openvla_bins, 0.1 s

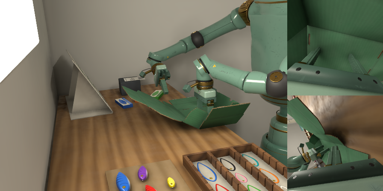R 105 -20 1442, 23 80 -56, -9 59 80, 0. L 251 84 1248, 7 96 28, -22 -26 94, 89. Base. Camera 466, -7 -96 -28

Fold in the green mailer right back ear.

121 133 126 125 128 127 0 128 128 128 128 128 128 208 128 128 128
